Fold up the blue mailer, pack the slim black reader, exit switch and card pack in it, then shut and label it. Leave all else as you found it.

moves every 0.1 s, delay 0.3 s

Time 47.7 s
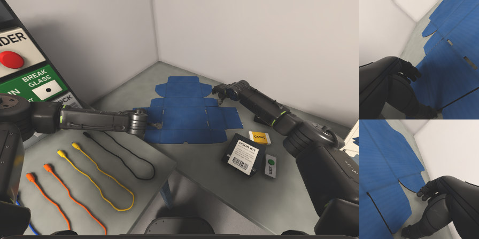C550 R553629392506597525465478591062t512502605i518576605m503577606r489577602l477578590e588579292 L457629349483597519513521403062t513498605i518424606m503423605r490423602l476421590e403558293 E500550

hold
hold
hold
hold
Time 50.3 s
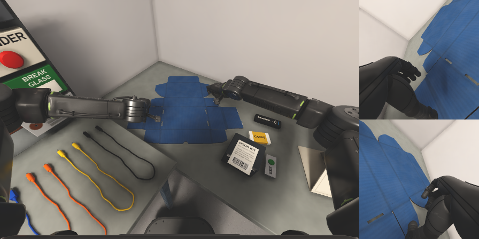C550 R538618374501598522455481587030t513510591i513568592m505537563r491533556l482533550e599566289 L464617353484597521484518403066t513500605i518421606m503422605r490421602l476420590e403548293 E500550

R455496444497490502500t500500499i500501500 L522493513498525503500
R455498444497489503500r500499500 L522494513498524503500
R456503445497489503500r500500501 L522497513498524503500
R457511446497490503500e491513504 L522502513499524503500e521488511
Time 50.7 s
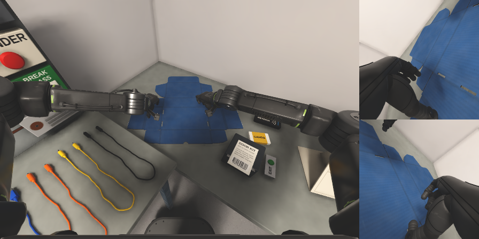C550 R524617356497598519446482582027t513512591i513565591m505537562r491534555l482533550e601568287 L471616358486596523458515411066t513500605i518421606m503422605r490421602l476420590e405546294 E500550

R458519448497490503500 L522507513499525503500e525490512
R458525449497490502500 L522511513499525503500e527495513
R459529449497491502500 L521514513498525504500e528500513
R463527454498492502500 L521514513498525504500e531503514
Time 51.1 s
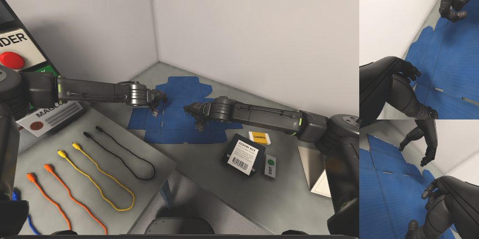C550 R510619339492598516437482576028t513511591i513567591m505537562r491534556l482533550e598571288 L478616362489596524435511425066t513500605i518421606m503422605r490421602l476420590e411542297 E500550

R474519467498494502500 L522514514499524503500e530509513
L523513515500524503500e524524511
L523514515500524503500e519541510
L523514514499525503500e518552507
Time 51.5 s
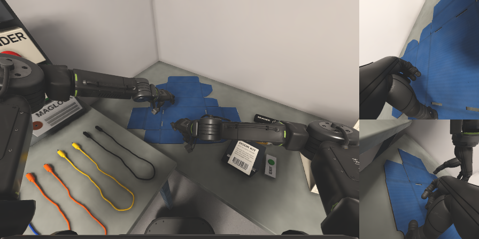C550 R498627325488598513431483570028t513511591i513567591m505537562r491534556l482533550e593579289 L485620367491597524416506446066t513500605i518421606m503422605r490421602l476420590e420542301 E500550

L522515513498525503500e524552505
L520514510498523502500e529544504
R500499499 L513510506499517501500
hold
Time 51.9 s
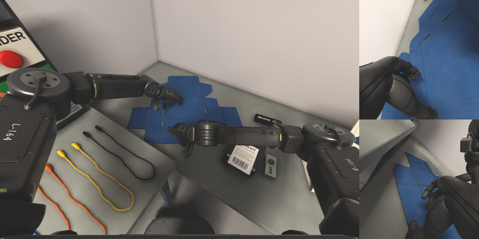C550 R497628323488599512430483570028t513511591i513567591m505537562r491534556l482533550e592579289 L493625373494597524404501472066t513500605i518421606m503422605r490421602l476420590e427555304 E500550

hold
L501499499501501500500
hold
L500500499
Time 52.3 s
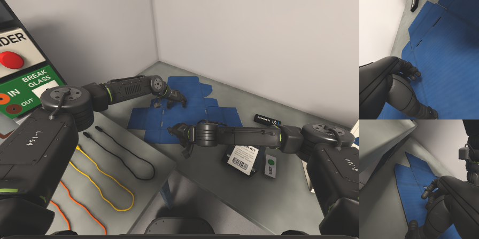C550 R497628323488599512430483570028t513511591i513567591m505537562r491534556l482533550e592580288 L496628374497597524401501483066t513500605i518421606m503422605r490421602l476420590e432562304 E500550

L500507498
L500517498500499500500
L500521498
L499518499
L499513500
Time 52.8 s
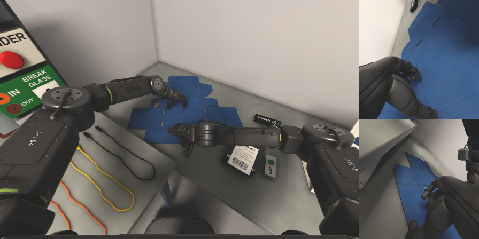C550 R497628323488599512430483570028t513511591i513567591m505537562r491534556l482533550e592580289 L496630374497597524401501483066t513500605i518421606m503422605r490421602l476420590e433564304 E500550

L498513501
L498514502500500501500
R500501502500500500500 L498514502i501500500
hold
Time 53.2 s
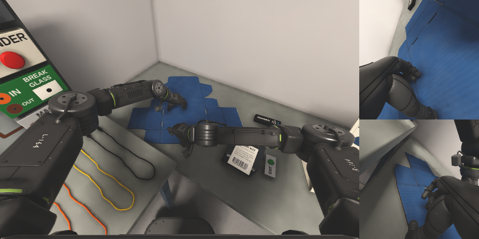C550 R497628324488599512430483570028t513511591i513567591m505537562r491534556l482533550e592580290 L496633375497597524402501483066t512500605i517421605m503422605r490421602l476420590e434567305 E500550

Lt501499500i501500500
hold
hold
hold
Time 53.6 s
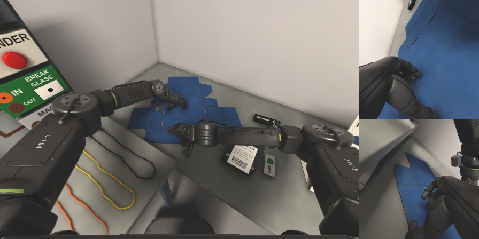C549 R497629325488598512430483570028t513511591i513567591m505537562r491534556l482533550e592580290 L496633376497597525402502482066t512501604i517421605m503422605r490421602l476420590e435567306 E500550

R499511505 L498515502
R499521509 L498516502
R499525509 Lt501498500
R500520509
R500513511
R500507516
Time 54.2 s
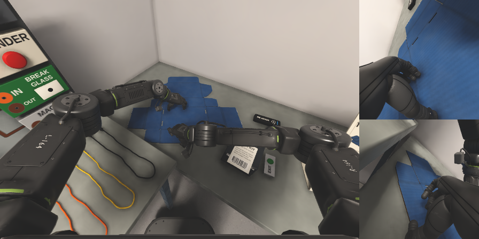C549 R497633326488598512430483570028t513511591i513567591m505537562r491534556l482533550e591582290 L497633376497597525402502482067t512501604i518422605m503422605r490421602l476420590e435567306 E500550

R500503515 Lt501497501i501500501
Rt499500500
Rt498502499
L498517502
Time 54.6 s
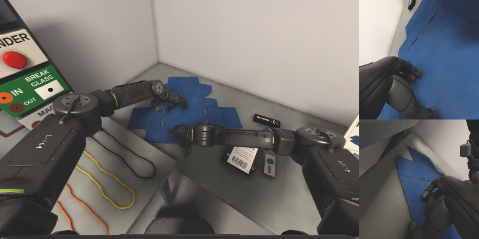C549 R497636329488599512430483570030t515510591i513567591m505537562r491534556l482533550e590583291 L496633376497597525402502483067t512501604i517421605m503422605r490421602l476420590e435568306 E500550

Rt496503499
Rt495503499 Li502499500
R499501505t494504499 Lt503497500
R499500505
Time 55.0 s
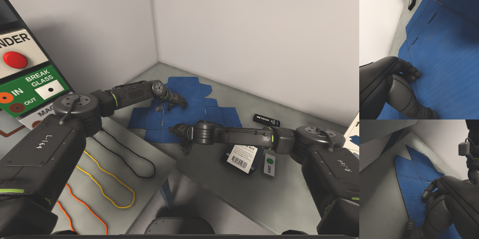C549 R497636330488599512430483570031t516509591i513567591m505537562r491534556l482533550e590583291 L496633376497597525402502482066t511501604i517421605m503422605r490421602l476420590e435568307 E500550

R499497506t493505498 Lt503496501i503500501
R500493507t493505498 L498517502t504496501
R500488507t493505498
R501485508t493505498 Li504501500
R501482510 Lt506498501i504502500
R500480512t492505497 L499518501
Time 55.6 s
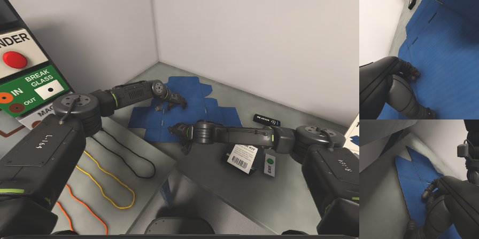C549 R496634330488598512431483570030t515510591i513567591m505537562r491534556l482533550e590582291 L496633376497597525402502482066t510499604i516420606m503422605r490421602l476420590e435568306 E500550

R500479515 Lt507498501
R500479517e499482508 Li505503501
R500483516t492506496e499484507
Rt492506496 Lt508498501
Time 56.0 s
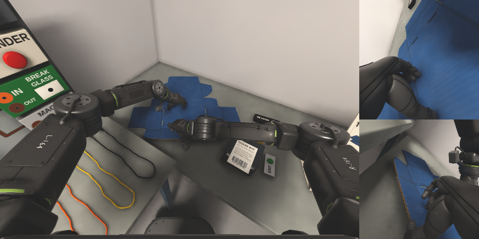C549 R496628332488598512431483570030t514510592i513567591m505537562r491534556l482533550e590579293 L496633377497597525402502482066t510500604i517420605m503422605r490421602l476420590e436568307 E500550

R501497510
L498519500
Rt495502498 Lt509497500i505503500
Lt506499500i503502500
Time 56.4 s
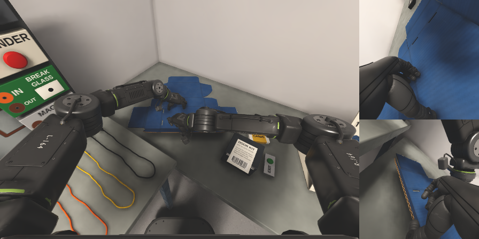C549 R496623334488598512431483570026t511513590i513567591m505537562r491534556l482533550e590575294 L496633377497597526402502482066t511500605i517421605m503422605r490421602l476420590e436568307 E500550

Rt496501498 Lt503494501i501504501m500502500
R500504506500501500500t496500499 Lt502489501i501506501m500503500
R501504504501507500500 Lt502492501i501505501m500502500
R503503502501514501500t497499499 Lt503494501i502504501
R505502500502519501500t497499499 Lt504496501i502503501m500499500
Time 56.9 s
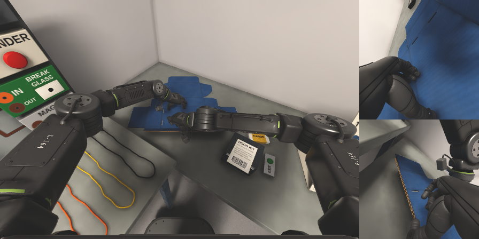C549 R496623335488598512431483570026t511514590i513567591m505537562r491534556l482533550e590575295 L496633377497597525402502482066t510500604i516421605m503422605r490421602l476420590e436568307 E500550

R505501498502522502500t501498500 Lt504497501
R505499496503523502500t504498501 Lm500498500
R504499496503524502500t504498501 L497518501t503498500
R504499496503524502500e488515500 L497517501i502502500
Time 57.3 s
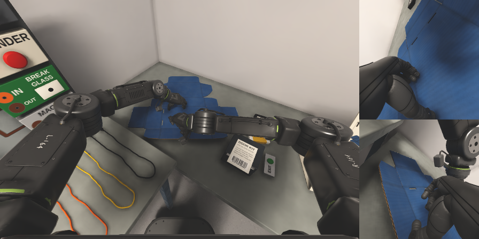C549 R498623334489598515441481579026t508513589i513567591m505537562r491534556l482533550e590579293 L497633376497597525402502482065t509500604i515421605m503423605r490421602l476420590e436568306 E500550

R506501496503523502500e489513500
R516508495502517501500
R528516494 Li502502501
R538523493
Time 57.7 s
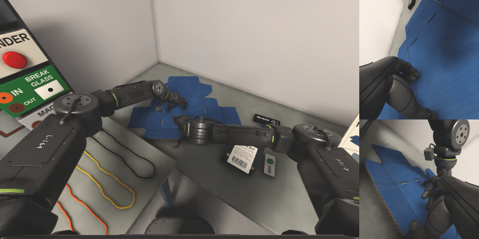C549 R499622332492597521464477591028t512511591i513567591m505537562r491534556l482533550e586584292 L496633376497597525402502482066t509501604i515421605m503422605r490421602l476420590e435568306 E500550

R542526493 Li502502501
R543528492 Lt503499501
R541527494e534496473
R529521501
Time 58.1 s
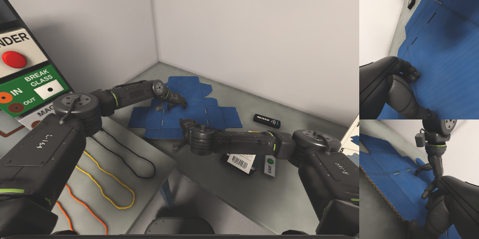C549 R508626329494597524475475594028t513511591i513567591m505537562r491534556l482533550e594586286 L496633376497597525402502482066t510500604i515420604m503422605r490421602l476420590e435567306 E500550

R516512511
R506499524496500498500
R501485535493500498500
R499470542493500498500
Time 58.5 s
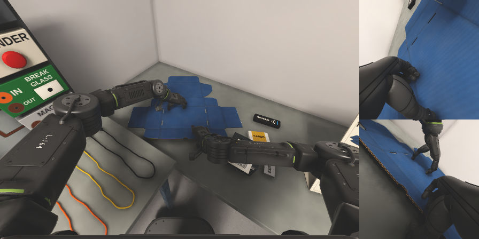C549 R519634328493597524475475594028t513511591i513567591m505537562r491534556l482533550e602585280 L496633376497597525402502482067t510501604i515421604m503422605r490421602l476420590e435567306 E500550

R498461546495500499500
R498465552e488475522
R498477560e484480522
R499497565e478489521
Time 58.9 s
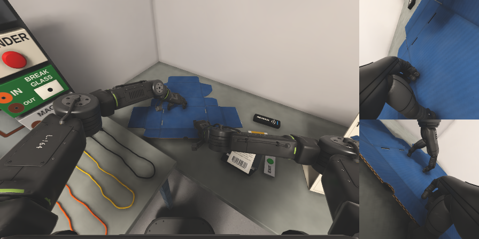C549 R520629337495598518475481595029t513510591i513567591m505537562r491534556l482533550e600580285 L496633376497597525402502482067t510501604i515421604m503422605r490421602l476420590e435567306 E500550

R499512563t500502499 L497517501
R499516546t500503499 L497518501
R500509524
R500491496
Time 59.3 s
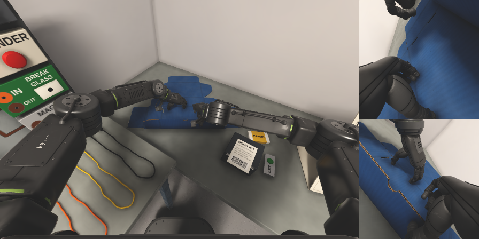C549 R520622355496599516474483595030t513509591i513567591m505537562r491534556l482533550e594575292 L496633376497597525402501482066t509501604i515421604m503422605r490421602l476420590e435567306 E500550

R501474475t498503499
R503464458500498500500
R509462450500497500500
R519469449502494500500e540482473
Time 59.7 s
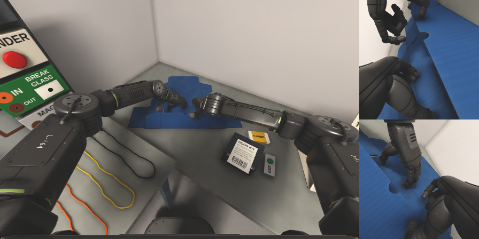C549 R520623361496599517475483595028t514511590i513567591m505537562r491534556l482533550e593575292 L497633376497597525402502482067t509501604i515421604m503422605r490421602l476420590e436568306 E500550

R530479455504493501500t500499500
R546491466507491503500
R557502478509490504500t501498500
R558515490510490505500
